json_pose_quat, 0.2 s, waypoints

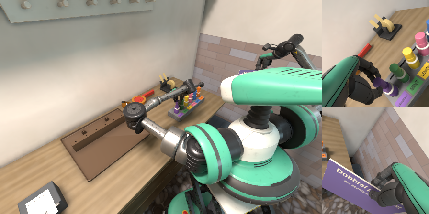R 395 -394 342, 0 0 -100, 94 -33 0, 0, tips 15 39 124, 23 52 126, 5 53 125, -10 43 56, -22 42 51. L 523 66 138, 8 0 -100, -99 -12 -8, 16, tips 15 -30 124, 24 -63 125, 6 -60 125, -10 -42 56, -22 -41 51. Base. Camera -159 440 717, 72 -27 -63, -34 -94 2
{"right": {"position": [0.395, -0.394, 0.342], "rotation": [0.001, 0.817, 0.577, 0.000], "gripper": 0.000, "thumb": [0.015, 0.039, 0.124], "index": [0.023, 0.052, 0.126], "middle": [0.005, 0.053, 0.125], "ring": [-0.010, 0.043, 0.056], "little": [-0.022, 0.042, 0.051]}, "left": {"position": [0.523, 0.066, 0.138], "rotation": [0.027, -0.747, 0.664, -0.028], "gripper": 0.016, "thumb": [0.015, -0.030, 0.124], "index": [0.024, -0.063, 0.125], "middle": [0.006, -0.060, 0.125], "ring": [-0.010, -0.042, 0.056], "little": [-0.022, -0.041, 0.051]}, "base": [0.000, 0.000, 0.000]}

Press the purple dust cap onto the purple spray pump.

{"right": {"position": [0.395, -0.394, 0.343], "thumb": [0.018, 0.060, 0.116], "index": [0.020, 0.040, 0.120], "middle": [0.005, 0.043, 0.120], "little": [-0.021, 0.042, 0.051]}, "left": {"position": [0.523, 0.065, 0.138], "gripper": 0.001, "thumb": [0.018, -0.052, 0.117], "index": [0.022, -0.050, 0.121], "middle": [0.006, -0.052, 0.121], "ring": [-0.011, -0.042, 0.056], "little": [-0.021, -0.041, 0.051]}}
